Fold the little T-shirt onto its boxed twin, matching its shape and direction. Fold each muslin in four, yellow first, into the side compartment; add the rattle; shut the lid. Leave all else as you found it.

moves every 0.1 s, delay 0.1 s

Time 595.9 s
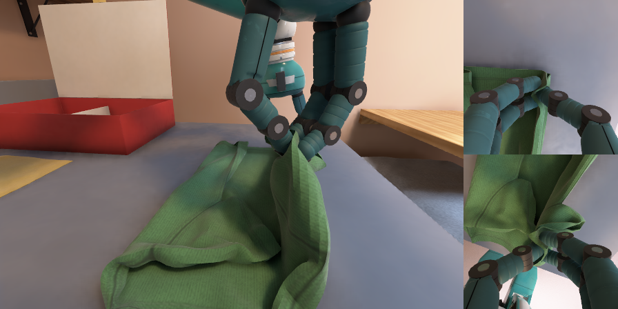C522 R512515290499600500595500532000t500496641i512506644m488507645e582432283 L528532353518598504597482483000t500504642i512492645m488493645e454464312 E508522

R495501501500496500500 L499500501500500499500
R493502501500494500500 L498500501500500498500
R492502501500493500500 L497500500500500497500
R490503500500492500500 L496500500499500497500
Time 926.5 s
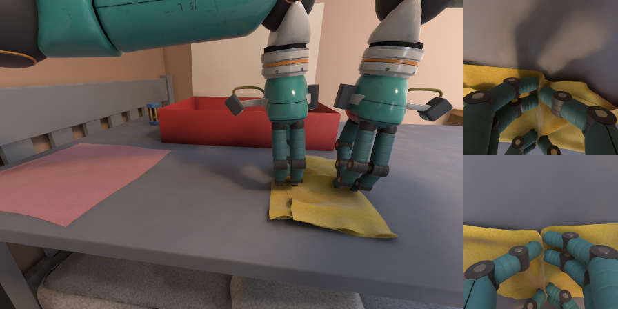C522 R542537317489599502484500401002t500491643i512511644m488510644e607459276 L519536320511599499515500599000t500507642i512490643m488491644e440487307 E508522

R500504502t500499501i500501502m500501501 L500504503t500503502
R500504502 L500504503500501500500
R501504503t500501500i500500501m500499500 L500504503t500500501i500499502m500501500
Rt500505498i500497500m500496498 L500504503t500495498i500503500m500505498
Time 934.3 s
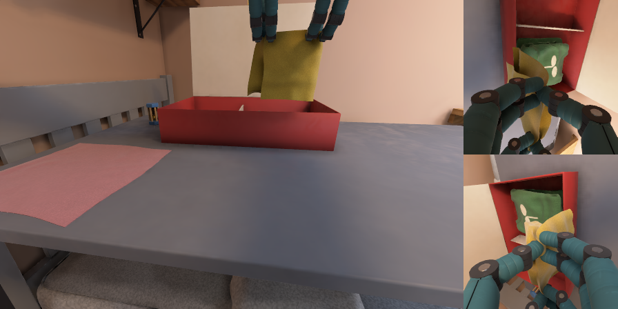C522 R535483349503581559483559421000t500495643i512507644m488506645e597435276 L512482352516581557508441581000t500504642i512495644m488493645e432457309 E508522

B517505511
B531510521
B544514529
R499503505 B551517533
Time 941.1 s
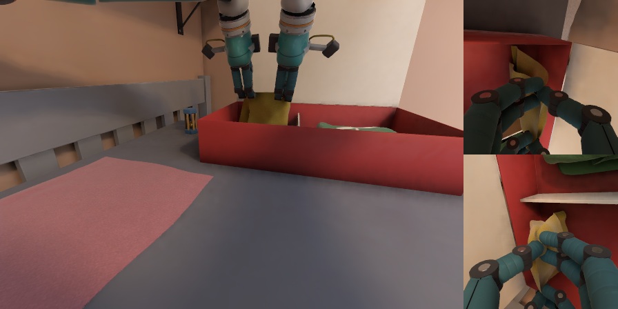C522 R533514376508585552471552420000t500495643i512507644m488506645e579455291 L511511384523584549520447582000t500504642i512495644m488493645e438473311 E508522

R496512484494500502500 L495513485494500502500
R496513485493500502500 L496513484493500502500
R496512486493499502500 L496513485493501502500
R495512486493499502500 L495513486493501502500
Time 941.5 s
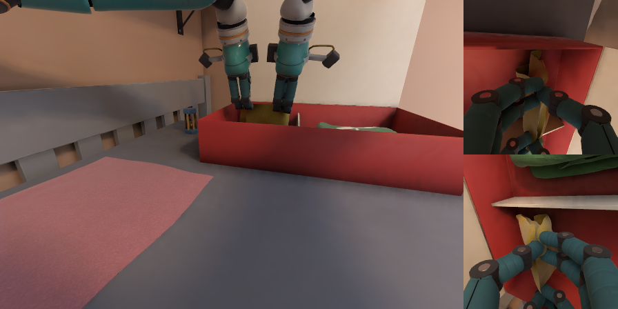C522 R531519370505590544470544415000t500495643i512507644m488506645e580457291 L509517377520589541522455587000t500504642i512495644m488493645e436475311 E508522

R496512486493500502500 L495512486493501502500
R496511487494500502500 L496511486493500502500
R497510488494499502500 L497510487494500502500
R497509488494499502500 L497510488494501502500
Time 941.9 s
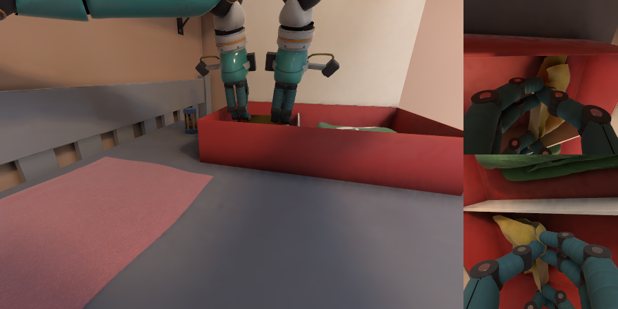C522 R529525363502594535470534411000t500495643i512507644m488506645e581459291 L507523370518594531524466591000t500504642i512495644m488493645e435476311 E508522

R497508489494499502500 L496509489493501502500
R497507489494499502500 L496508489493500502500
R497507490494500501500 L497507489494500501500
R497507490494500501500 L497507489495501502500
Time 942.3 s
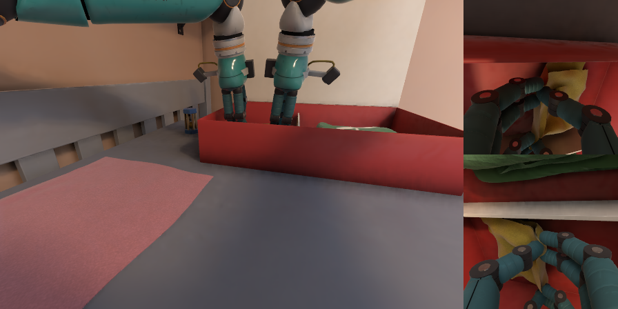C522 R528528358499596526470525408000t500495643i512507644m488506645e581461291 L506527365515596522526475593000t500504642i512495644m488493645e435478310 E508522

R497506490494499502500 L497506490495501502500
R497505489494499502500 L497506490494501502500
R497505489495500502500 L497506489494500501500
R496505489495500501500 L497505489495500501500
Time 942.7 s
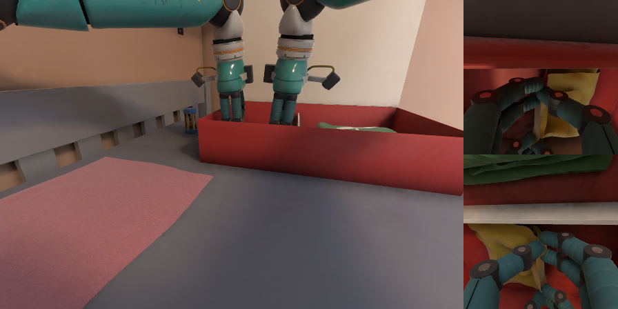C522 R527530354497598519470517406000t500495643i512507644m488506645e581463291 L504529361513598514527482595000t500504642i512495644m488493645e435479310 E508522

R497505490495499501500 L496504490495500502500
R497504490495499501500 L497504489495501502500
R497504490495500502500 L497505489495501501500
R497503490496500502500 L497504490496500501500
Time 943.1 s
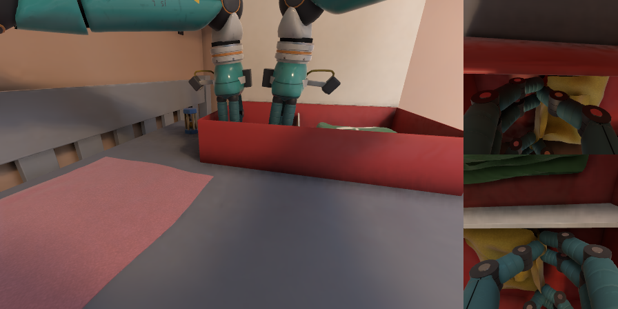C522 R525533349494599511470509405000t500495643i512507644m488506645e581464291 L503531355511599506528491595000t500504642i512495644m488493645e434480310 E508522

R499502494 L498502494497500501500
hold
R500500500
hold
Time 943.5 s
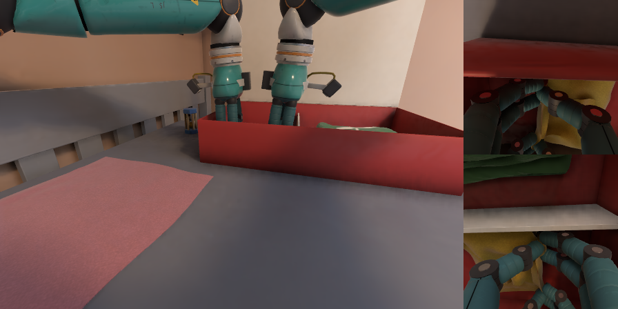C522 R524533347493599509470507405000t500495643i512507644m488506645e582464291 L502532354510599504528493596000t500504642i512495644m488493645e434480310 E508522

hold
R500500500
hold
R501501499
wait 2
Lm500516493
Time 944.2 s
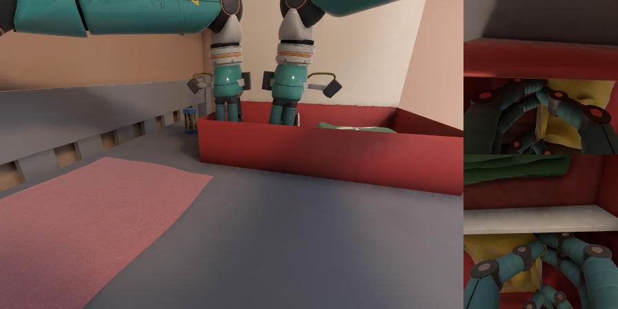C522 R525533347493599509470507405000t500495643i512507644m488506645e582464291 L502532354510599504528493596000t500504642i512495644m488493645e434480310 E508522

hold
R500500500499500500500t500512495i500491497m500490496 Lt500487493i500509496m500514494
R500500500498500500500t500508496i500494498m500493497 L500500500499500500500t500494497i500504499m500507497
R499500500498500500500t500507497i500495498m500494498 L499501499498500501500t500505502i500495502m500498500
R499500499497499501500t500501499i500499499m500499499 L500501499497500501500t500508503i500493503m500495501
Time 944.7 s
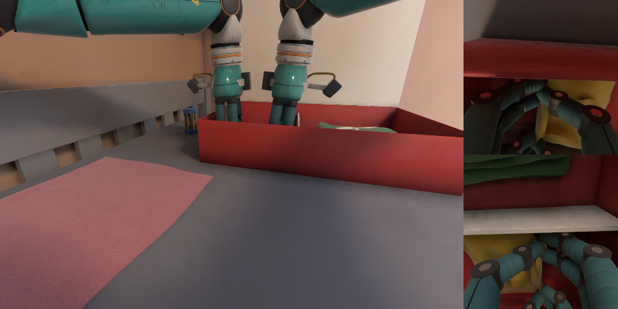C522 R525533347493600507470505405000t500495643i512507645m488507645e581465291 L502532354510599503529495596000t500505643i512494644m488493646e435480310 E508522

R499500499496499501500t500493502i500505501m500505501 L500500499496500501500t500512503i500490503m500492501
R499500499496500501500t500490502i500507501m500507501 L500500499496500501500t500509502i500493502
R499500499496500501500t500488503i500509502m500510502 L500500499496501501500i500495500m500495500
R500500499496500501500t500493501i500506501m500507501 L500501499497501501500t500502500
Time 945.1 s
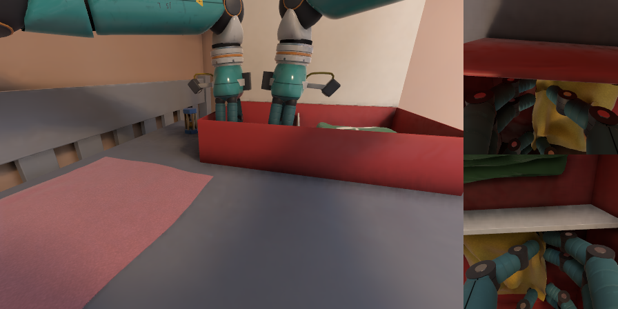C522 R524533346492600501471499404010t500486645i512513646m488513646e580465292 L502532353508600497529501596014t500516646i512485647m488485647e437479310 E508522

R500500500497500501500t500495500i500505500m500506500 L500500499497500501500t500503500i500497500m500497500
R500500499498499501500i500503500m500503500 L500500499497500501500i500497500m500497500
R500501499498499501500t500498500 L499500499498500501500
R499501498497500501500 L499500497498500501500
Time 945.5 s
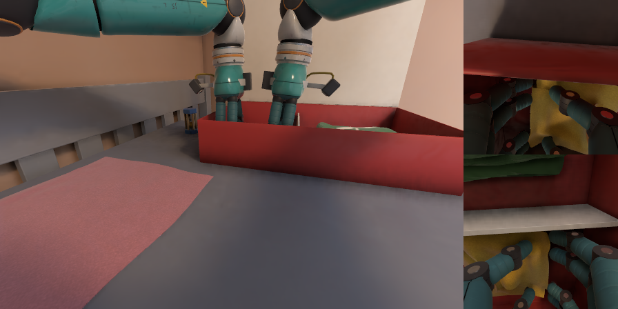C522 R524533346490599497472495404019t500481645i512518646m488518647e579466292 L502532352507599493529505595019t500519646i512482647m488482646e439479310 E508522

R498500497496500501500 L499500497497500501500
R499499496496500501500 L499500497496500501500
R500499496496500501500 L499499497496501501500
R499499497496499501500 L500499497495501501500
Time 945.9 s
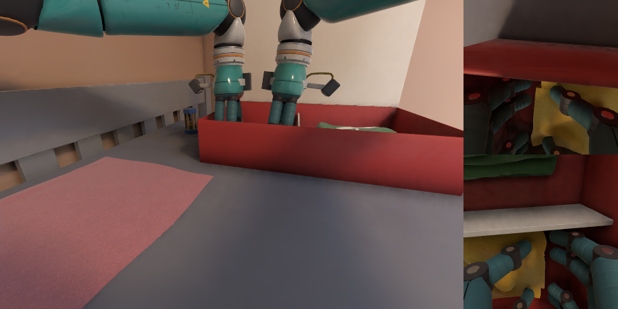C522 R524533344489599491472488405020t500481645i512518646m488518647e578467292 L501532351505599487530511595020t500519646i512482647m488482646e441479310 E508522

R499497498497499501500 L499497497496500501500
R499494498498500501500 L499494498498500501500
R499489499 L499489499
R500484499501500500500 L500485499501500500500
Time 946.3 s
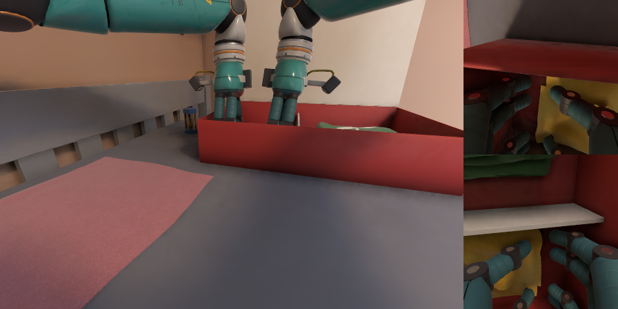C522 R523530343487599488473485405020t500481645i512518646m488518647e577466292 L501529350504599484530514594020t500519646i512482647m488482646e442477311 E508522

R500482499502500499500 L500482500503500499500
R501482501504500498500 L500482501504500499500
R500483502505500498500 L501484501504499499500
R500484502505501499500 L501484502504499499500
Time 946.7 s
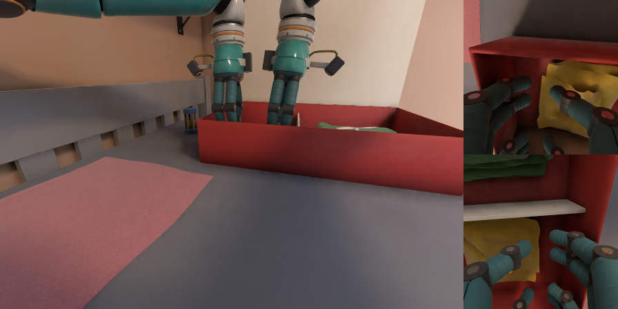C522 R523522344490599494472492404020t500481645i512518646m488518647e579461292 L501521350506599490529508595020t500519646i512482647m488482646e440474311 E508522

R501484503504501499500 L502484503504500499500
R501485504504500499500 L502485504504500498500
R501486505504500498500 L501486505504499498500
R501487505504501498500 L501486505505499499500
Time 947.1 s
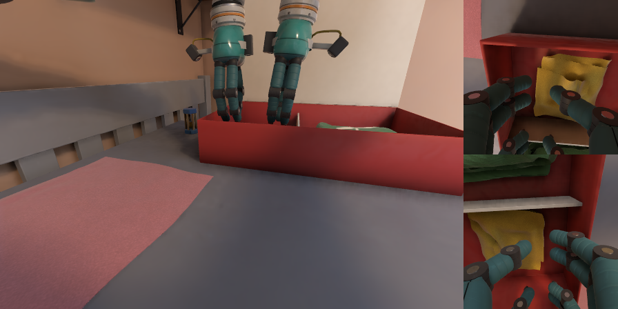C522 R524517346491600500471497404020t500481645i512518646m488518647e580457291 L502516352508600495529503596020t500519646i512482647m488482646e438471311 E508522

R501488505504501499500 L502487505504500499500
R501488506504500499500 L503488505503500499500
R501489506503500499500 L503490506503500499500
R501491506503500499500 L502491505503500499500
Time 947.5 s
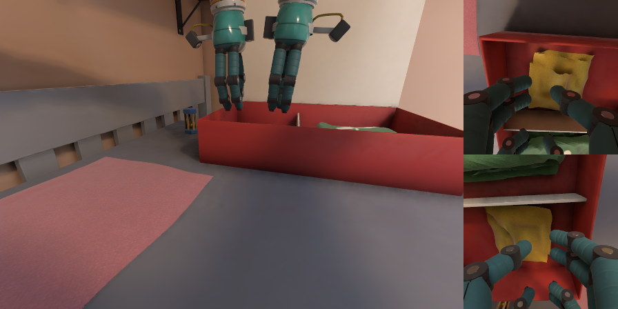C522 R524512348493600505471503404020t500481645i512518646m488518647e580454291 L503511354509600501529497596020t500519646i512482647m488482646e438468311 E508522

R501493504 L501493504
L501496502501500500500
hold
L500501500
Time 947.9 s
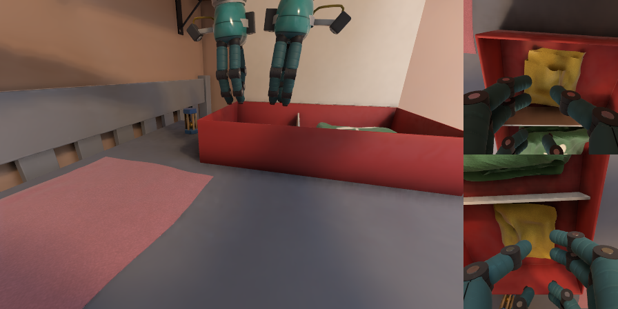C522 R525510349494600507471505404020t500481645i512518646m488518647e580453291 L503509355510599502529495596020t500519646i512482647m488482646e438467311 E508522

hold
hold
R504498498501500500500t500496500i500504500m500505500 L502502503501500499500
R508497496t500495500i500505500 L504503506
R511496494501501500500 L505504507502499498500
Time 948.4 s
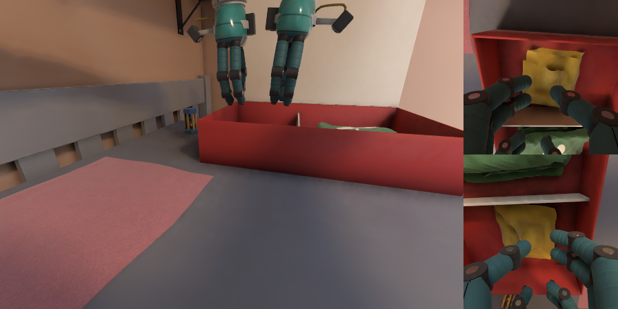C522 R527509348494599508471506405027t500477645i512521646m488521647e582453290 L504510357511599503529494596020t500519646i512482647m488482646e439467311 E508522

R512496494501501499500e513492494 L506505508502499498500
R512495493501500499500 L506506508502500498500
R512495492501500499500 L507506508502500497500
R513495491 L507506509503500497500
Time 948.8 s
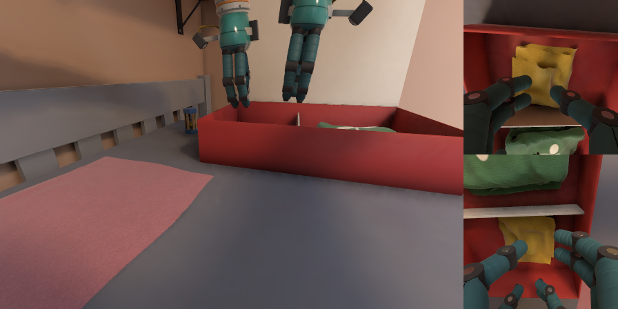C522 R531507345495599510470508405029t500476645i512523646m488523647e588450287 L507512360514599506528490596020t500519646i512482647m488482646e441469312 E508522

R513495491501500499500 L508507510503499497500
R513495491501500499500 L509508510502499498500
R513495491501500499500 L509509509502500498500
R513496490501500499500 L510508510503500498500
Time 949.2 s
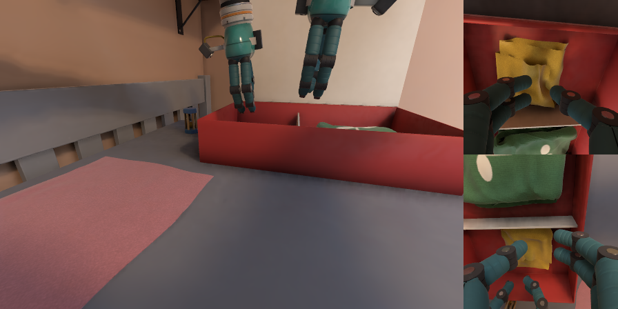C522 R537505341496599511470510405029t500476645i512523646m488523647e594448284 L511515364517598509527486595020t500519646i512482647m488482646e444470311 E508522

R513496489502500499500 L511509511503500498500
R513496489 L511509510502499498500
R513496489501500499500 L511510509502499498500
R512496489501500499500 L509510508502500498500
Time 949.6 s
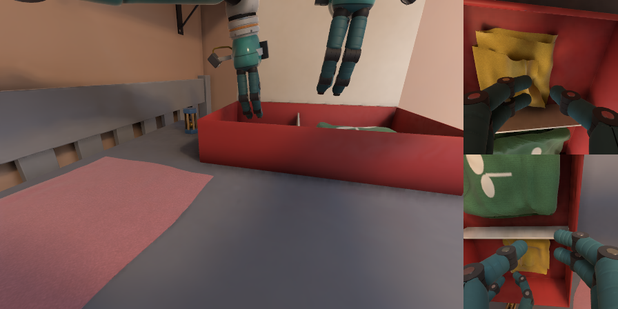C522 R543503336497599514470512405029t500476645i512523646m488523647e601446280 L515519369520597513525482595020t500519646i512482647m488482646e449472311 E508522

R511496489502500499500 L507511506502500498500
R511496488502501499500 L504511503
R510497488501501499500 L502511501501500499500
R510497489501500499500 L501511500
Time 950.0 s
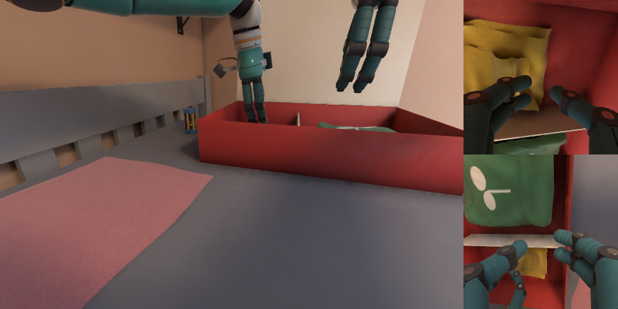C522 R548501331499599517470516406029t500476645i512523646m488523647e606445275 L518524371522596515525480595020t500519646i512482647m488482646e451474311 E508522

R509498489501500499500 L500511500
R508498490501500499500 L500510500
R507498491501500499500 L500509500
L500506500
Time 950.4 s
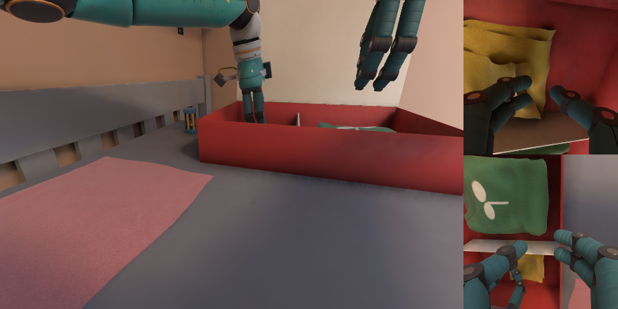C522 R551501327500598518470518406029t500476645i512523646m488523647e610444272 L518528371523596515525480595020t500519646i512482647m488482646e451476310 E508522

hold
R500500500
hold
L500501500
L499505500
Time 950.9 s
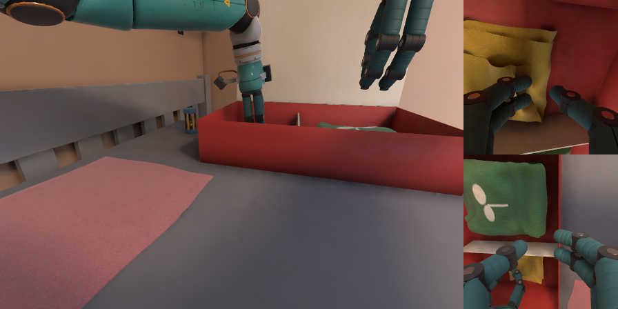C522 R551501326500598518470517406029t500476645i512523646m488523647e611444271 L518529371523596515525480595020t500519646i512482647m488482646e451477310 E508522

L499509500501499500500
L500507500
L500503500
L501502500
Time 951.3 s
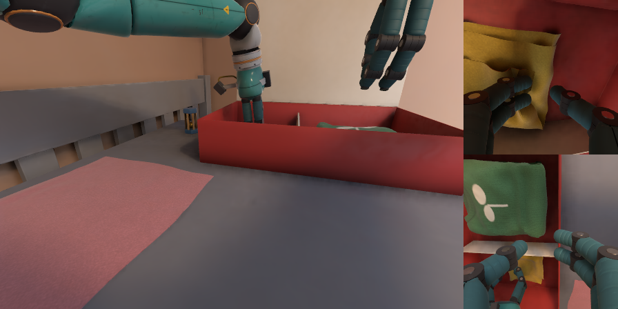C522 R551501326500598518470517406029t500476645i512523646m488523647e611444271 L518531371522596516524479595020t500519646i512482647m488482646e450478310 E508522

hold
L500502500
L500502500
hold
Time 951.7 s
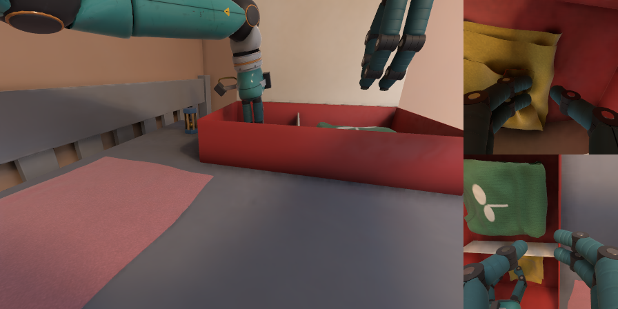C522 R551501326500598518470517406029t500476645i512523646m488523647e611444271 L518532371522596516524479595020t500519646i512482646m488482646e451479310 E508522

L501501501
L500502502
L500502502
L500502503
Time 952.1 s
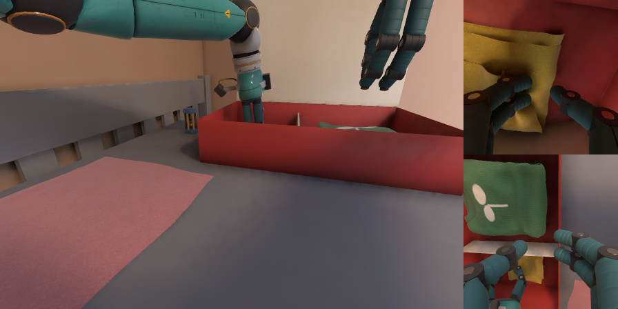C522 R551501326500598518470517406029t500476645i512523646m488523647e611444271 L518533371522596516524479595020t500519646i512482646m488482646e451479310 E508522

L499502504
L498501505
L498501505i500499501
L498501506
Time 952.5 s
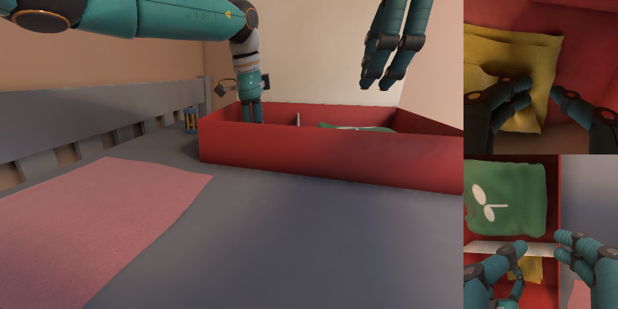C522 R551501327500598518470517406029t500476645i512523646m488523647e611444272 L517533373522596515524479595020t500519646i512483646m488482646e453478310 E508522

L498501506
L498502505
L498502505i500499501
L498502505500500501500i500498501
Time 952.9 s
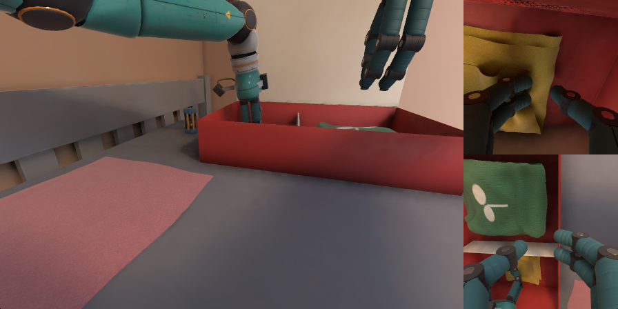C522 R551501326500598518470517406029t500476645i512523646m488523647e611444272 L517532375522596516524479595020t500519646i512483646m488482646e455478310 E508522

L498502504
L498502504
L498502504
hold
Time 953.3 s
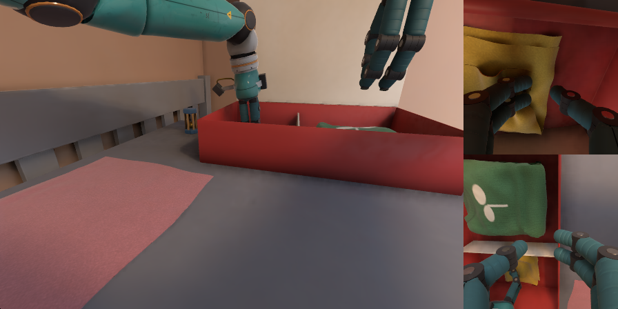C522 R551501326500598518470517406029t500476645i512523646m488523647e611444272 L516532377522596515524479595020t500519646i512482646m488482646e457477309 E508522

hold
hold
L500496501
L500491501
L500487501500501499500
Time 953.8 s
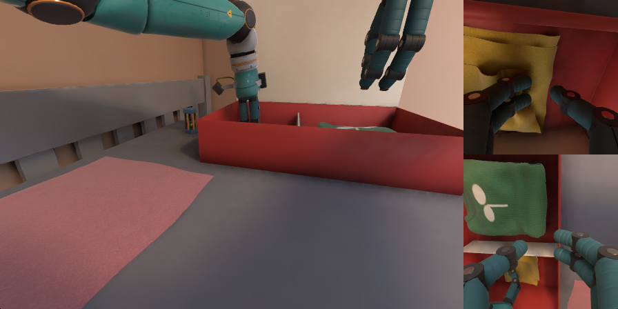C522 R551501327500598518470517406029t500476645i512523646m488523647e611444272 L516531377522596515524479595021t500519646i512481647m488482646e457476309 E508522

L500485500i500501499
L500483499500500501500
L500483498500500502500
L500483496500500502500
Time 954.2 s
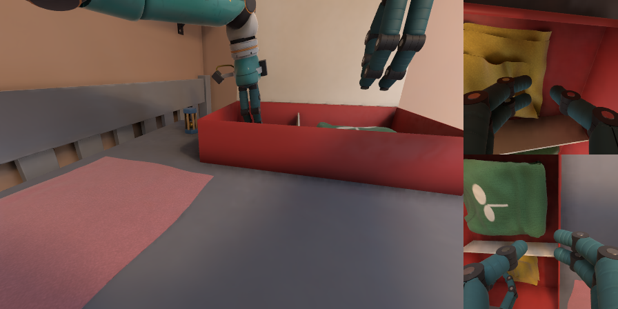C522 R551501326500598518470517406029t500476645i512523646m488523647e611444271 L516523376521597515525480595020t500519646i512482646m488482646e456472310 E508522

L499483494499500502500
L499483492500500503500
L498483490500500503500
L498484488
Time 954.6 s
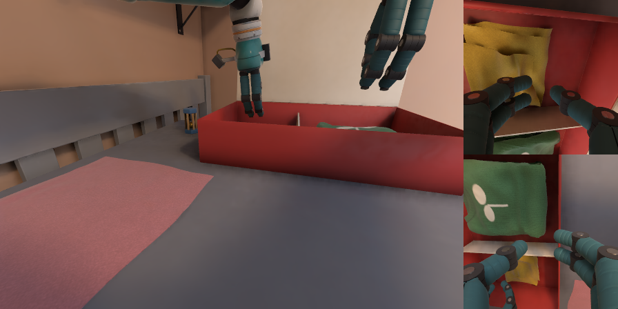C522 R551501326500598518470517406029t500476645i512523646m488523647e611444271 L515516373517597515526480595020t500519646i512482646m488482646e454469311 E508522

L498485487499500502500
L498487486
L499488486500501502500
L498490488500501502500
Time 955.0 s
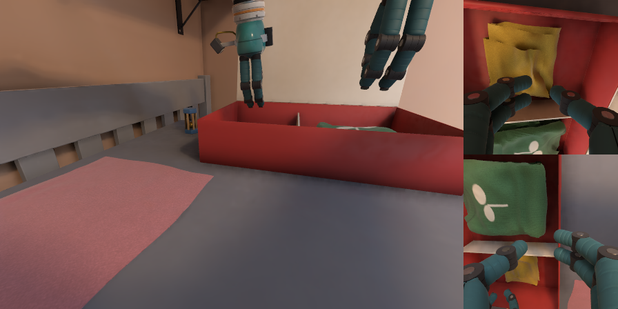C522 R551501326500598518470517406029t500476645i512523646m488523647e611444271 L515511367515598515527481595020t500519646i512482646m488482646e449467311 E508522

L498492489499500502500
L499495493
hold
hold
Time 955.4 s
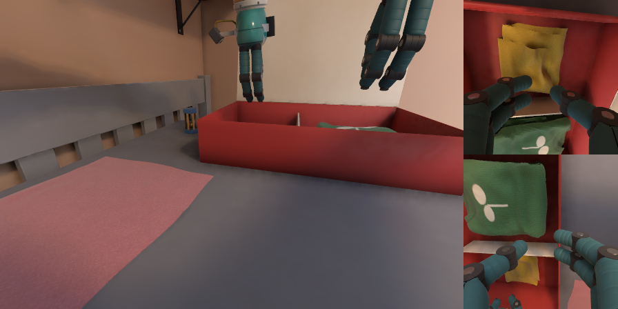C522 R551501327500598518470517406029t500476645i512523646m488523647e611444271 L514508364513598514527483595020t500519646i512482646m488482646e448465311 E508522

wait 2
L499504500499500500500t500504499i500496500m500496500
L498508500498499501500t500512499i500487500m500488500
L498511500497498502500t500518500i500481500m500482500
L498511500497498502500
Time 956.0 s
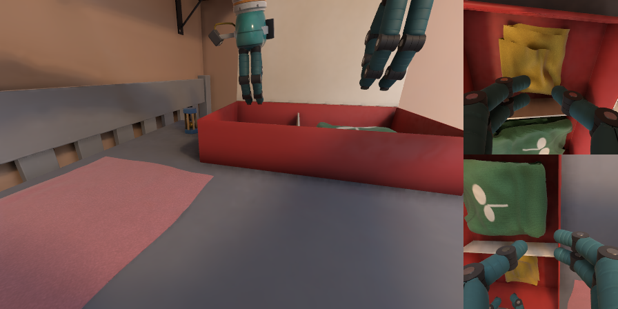C522 R551501327500598518470517406029t500476645i512523646m488523647e611444271 L513511364512599512526485595040t500529645i512472646m488472647e449466311 E508522

L498512500497499502500i500491500
L497514500496498502500
L498515500496498502500
L498515501496498502500
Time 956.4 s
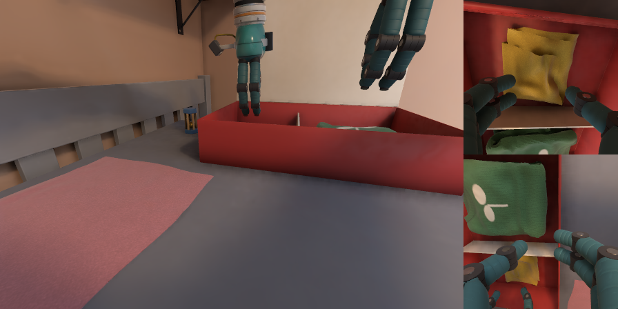C522 R551501326500598518470517406029t500476645i512523646m488523647e611444271 L512517364509599507524491597057t500537646i512463646m488464646e452468311 E508522

L498515501497498502500
L498515501497498502500
L498515500497498502500
L499514500
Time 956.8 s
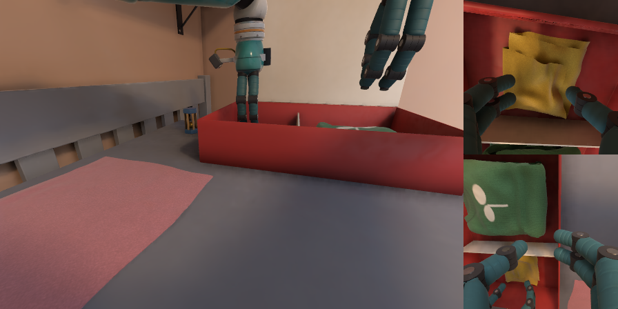C522 R551501326500598518470517406029t500476645i512523646m488523647e611444271 L512523364506600502521497598057t500538646i512463646m488464646e456471310 E508522

L499513501499499501500
L500512501498499501500
L500511500498499501500
L499509500499499501500
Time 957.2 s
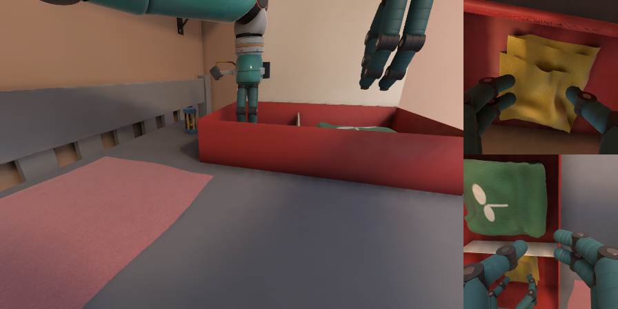C522 R551501326500598518470517406029t500476645i512523646m488523647e611444271 L511529364504600499520500598057t500538646i512463646m488464646e459473309 E508522

hold
hold
L500500500
hold
L500501500
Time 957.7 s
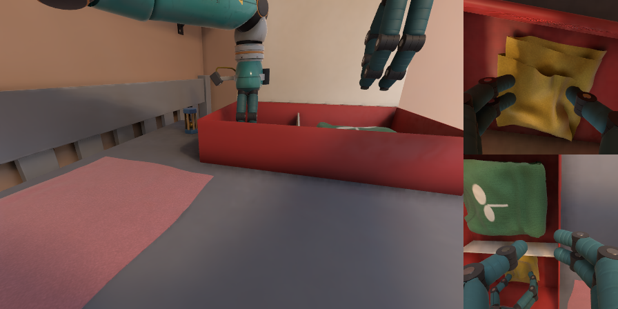C522 R551501326500598518470517406029t500476645i512523646m488523647e611444271 L511530364504600499519500598057t500538646i512463646m488464646e459473309 E508522

L500506500
L500510499
L500509499500499501500
L500505500
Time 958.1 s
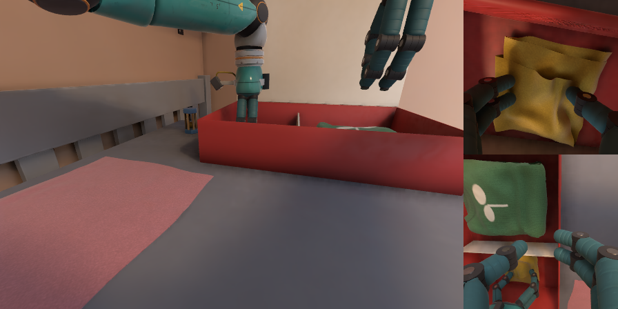C522 R551501327500598518470517406029t500476645i512523646m488523647e611444271 L511533364503600499518500598057t500538646i512463646m488464646e459475309 E508522

L500502500500500500500
L500502500
L500502500
L500503500
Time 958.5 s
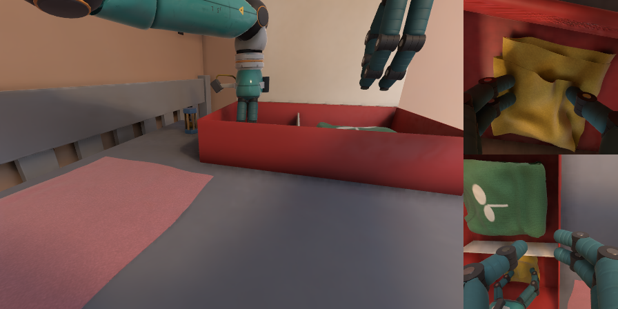C522 R551501326500598518470518406029t500476645i512523646m488523647e611444271 L511534364503600499519500598057t500538646i512463646m488463646e460475309 E508522

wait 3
Lt500502499i500498500m500498500
hold
L500502501t500504500i500497501m500497500
Li500496501m500497500
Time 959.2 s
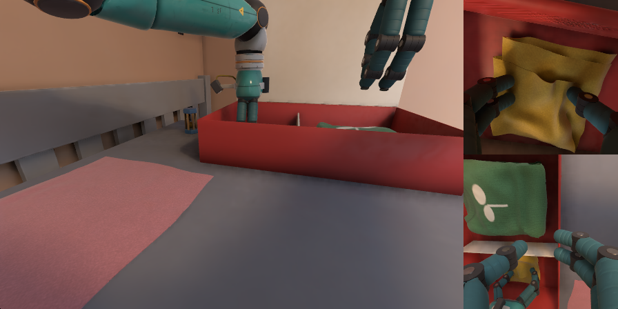C522 R551501326500598518470517406029t500476645i512523646m488523647e611444271 L511534364503600499519501598060t500539645i512462646m488462646e460475309 E508522

L500502502t500504500i500495501m500495500
Lt500504500i500495501m500497500
L501502501t500504500i500494500
L500502501t500503500
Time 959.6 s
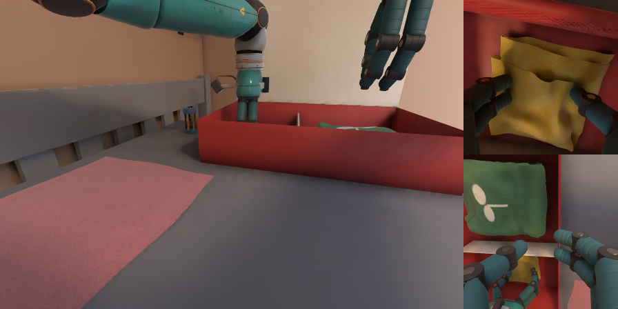C522 R551501326500598518470517406029t500476645i512523646m488523647e611444272 L511534365503600499519501598067t500544645i512460647m488459646e461475309 E508522

L500502502t500503500i500493500m500498500
L500502502
Lt500504500i500493500m500497500
L500502502
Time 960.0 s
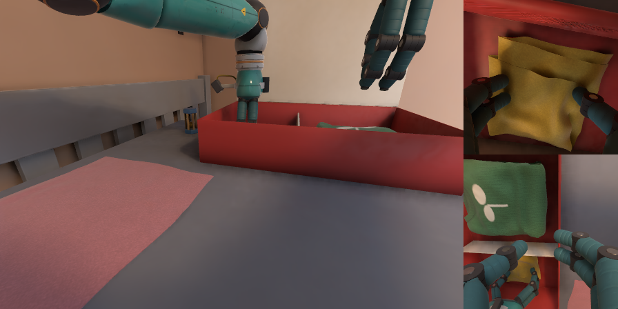C522 R551501326500598518470517406029t500476645i512523646m488523647e611444271 L511534365503600499519501598074t500546645i512455646m488457646e462475308 E508522

Lt500504500i500494500m500498500
L500503501t500503501i500496501
L500503501m500498501
L500502501t500501501
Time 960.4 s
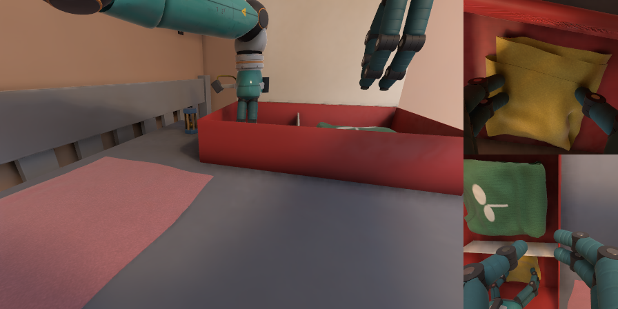C522 R551501326500598518470518406029t500476645i512523646m488523647e611444271 L511534366503600499519501598078t500548646i512452647m488455646e463475308 E508522

Lm500501500
Lt500495500i500504500m500506500
Lt500489499i500509500m500510499
Lt500482498i500514499m500514499
